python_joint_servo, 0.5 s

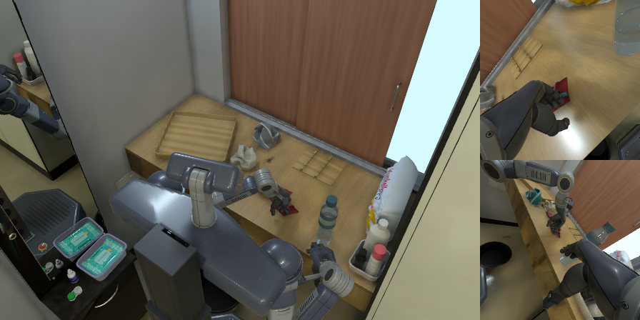R joints -50 -25 93 136 77 -100 -41, 293 -231 932, 15 15 -98, 71 67 21, 96, tips 15 -12 123, 21 105 125, 4 106 125, -13 107 122, -28 104 102. L joints 13 36 -50 92 17 -91 27, 489 37 829, -20 5 -98, -95 24 20, 30, tips 15 -24 124, 21 -69 126, 4 -69 125, -13 -70 122, -27 -72 109. Torso joints 551. Base. Camera -453 -498 2235, 55 43 -72, 60 -80 -1
right.servo_j([-0.879, -0.429, 1.618, 2.377, 1.341, -1.744, -0.723])
right.gripper.move(0.096)
right.move_thumb(0.015, -0.012, 0.123)
right.move_index(0.021, 0.105, 0.125)
right.move_middle(0.004, 0.106, 0.125)
right.move_ring(-0.013, 0.107, 0.122)
right.move_little(-0.028, 0.104, 0.102)
left.servo_j([0.224, 0.624, -0.871, 1.600, 0.300, -1.589, 0.465])
left.gripper.move(0.030)
left.move_thumb(0.015, -0.024, 0.124)
left.move_index(0.021, -0.069, 0.126)
left.move_middle(0.004, -0.069, 0.125)
left.move_ring(-0.013, -0.070, 0.122)
left.move_little(-0.027, -0.072, 0.109)
torso.move(0.551)
base.move(0.000, 0.000, 0.000)

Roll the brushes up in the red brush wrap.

right.move_index(0.021, 0.106, 0.124)
right.move_ring(-0.013, 0.106, 0.122)
right.move_little(-0.028, 0.105, 0.102)
left.servo_j([0.200, 0.611, -0.877, 1.568, 0.280, -1.552, 0.482])
left.move_thumb(0.015, -0.025, 0.124)
left.move_little(-0.027, -0.073, 0.109)
